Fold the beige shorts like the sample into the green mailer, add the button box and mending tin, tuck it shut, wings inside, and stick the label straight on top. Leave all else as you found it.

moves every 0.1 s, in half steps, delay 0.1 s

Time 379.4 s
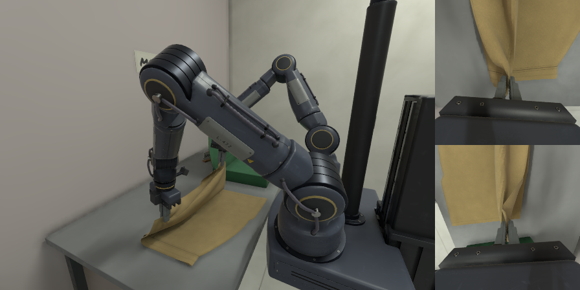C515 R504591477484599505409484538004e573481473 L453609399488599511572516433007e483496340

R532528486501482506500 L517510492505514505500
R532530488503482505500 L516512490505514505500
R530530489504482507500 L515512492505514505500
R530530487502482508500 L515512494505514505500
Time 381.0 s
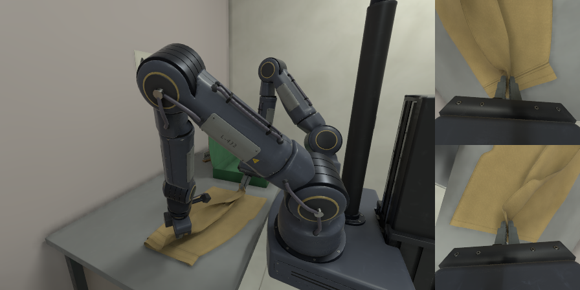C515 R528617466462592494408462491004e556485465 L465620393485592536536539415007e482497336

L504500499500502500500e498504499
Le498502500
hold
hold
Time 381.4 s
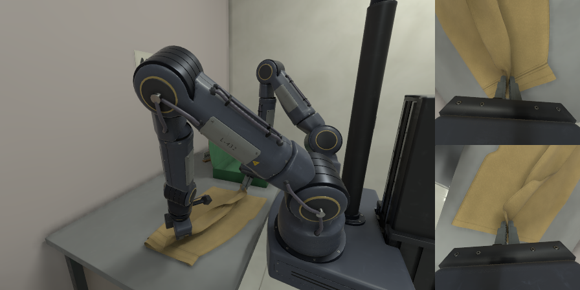C515 R529617466462592494408461490004e555485465 L466620393486592536535539415007e482497335

hold
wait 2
R506502499500496502500 L506502499
R511508495501494504500 L507504496502502501500
R517512492499494504500 L511506495504506501500
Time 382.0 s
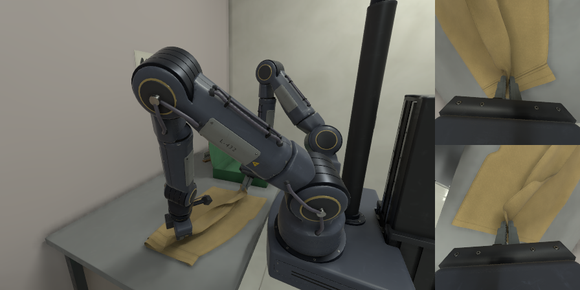C515 R530618465461592493409460488004e554486465 L466621393486592537535539415007e481499333

R521514491499492504500 L513508493504506501500
R524516490499490504500 L515508494504506501500
R524516490499490504500 L515508492506506501500
R524514490499492506500 L515508492506506501500
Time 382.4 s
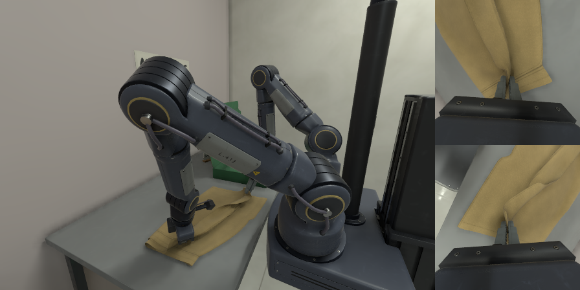C515 R534621463459590489411457482004e549491467 L469623392487590541531543415007e479504325

R524514490499492506500 L515510492504506501500
R526514490501492506500 L517510494503508503500
R524514490501494506500 L515508494503506505500
R521512491501496504500 L511506493503504503500
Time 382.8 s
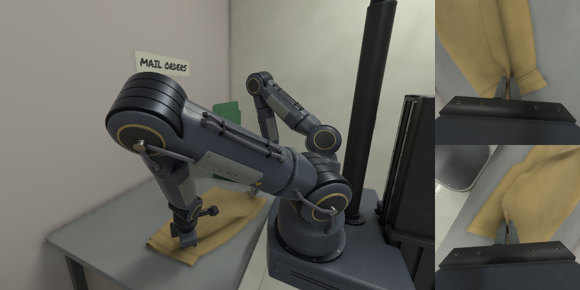C515 R539625461455589487414453477004e544498471 L472625390487589544526546415007e478511317

R513508495500496502500 L509504494502504501500
R508502498 L506502499502502501500
R504500499
L502498500
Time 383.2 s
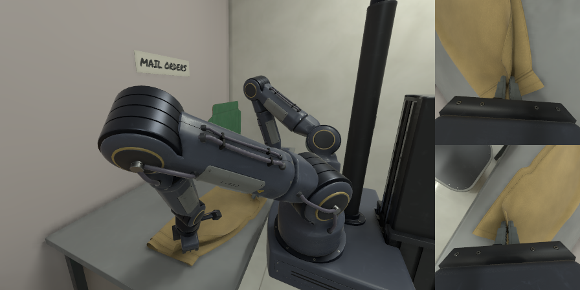C515 R541626460455588487415453476004e543500472 L472626390487588546524547415007e477514313

hold
hold
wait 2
R502498500500500502529 L502498500500500500526
hold
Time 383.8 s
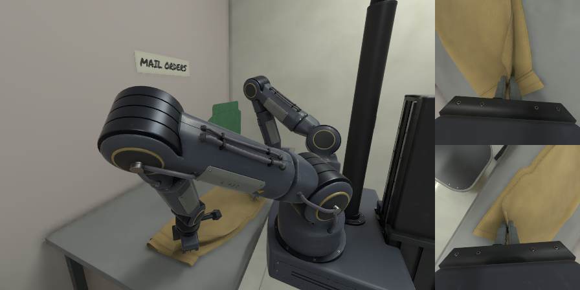C515 R541626460454588487415452476004e543500472 L472626390487588545524547415007e477514313

R502500500
hold
hold
hold
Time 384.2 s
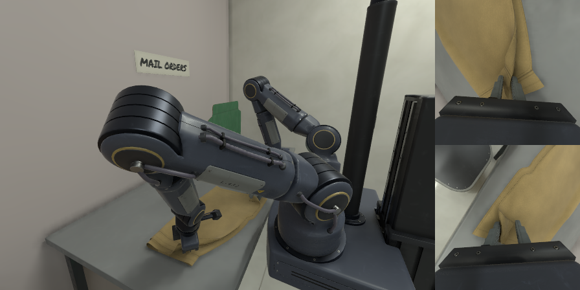C515 R541626460454588487415452476033e543500473 L472626390487588545524547415032e477513314

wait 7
R501500498
hold
hold
hold
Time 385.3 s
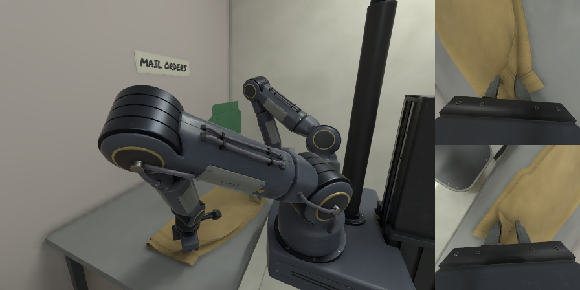C515 R541626460454588487415452476033e543501472 L472626390487588545524547415033e477513314

R502498500501500496524 L502500500496500499524
R500498502502500491500 L500500502491500498500
R499500502503500487500 L501500504487502497500
R500500502505500485500 L501500504485502495500
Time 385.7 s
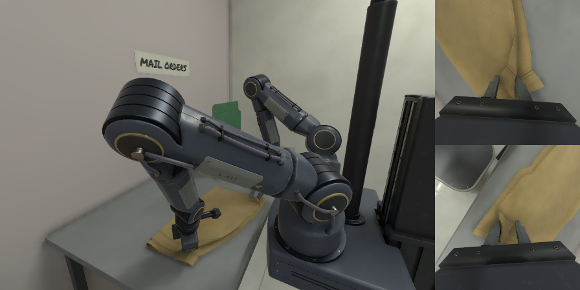C515 R540626460459591488413458475045e543498469 L472626390489591540525542413050e477509322

R502500501505500485500 L502500501484502493500
R504500501505500485500 L498498500485500497500
R504500501504500483500 L494496501484498502500e511476557
R504500501506500482500 L500498498483498498500e500498516
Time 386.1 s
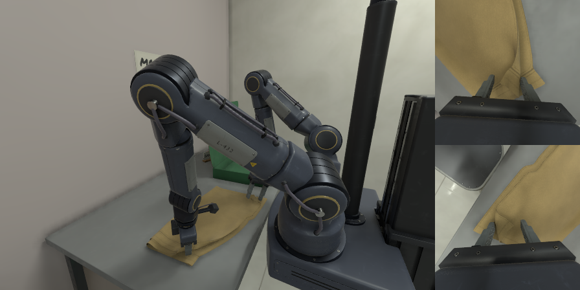C515 R541626461471595491408470474057e543493463 L471626391491595529525531408057e480499340

R504500501507500484500 L505502495484500493500
R506502501505500485500 L506504492484502493500
R508504500505500485500 L506504492482500494500
R511504502505500485500 L506504492483500496500
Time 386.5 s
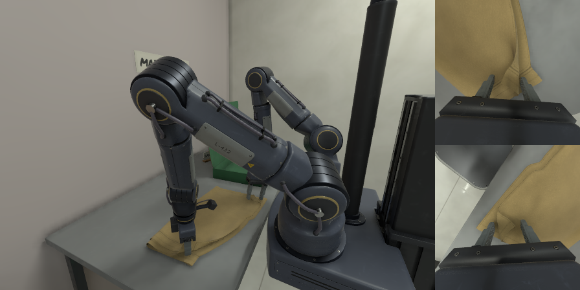C515 R542627461483598495405483473057e543491460 L472627389495598517526517405057e479502340

R513504503505500485500 L504504491485500495500
R515504505505500485500 L507502486485500495500
R524502507 L511502475
R537500510501500496500 L512500464
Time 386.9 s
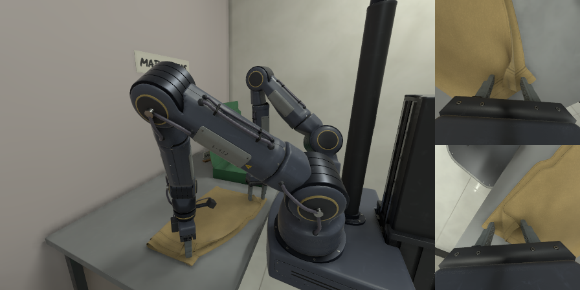C515 R545628462493600498404493473057e544491460 L473628386498600507526507404057e478502341

R554500512 L515498449500500500500
R561500515 L519498440
R557498515 L517500443
R548498513 L516498453
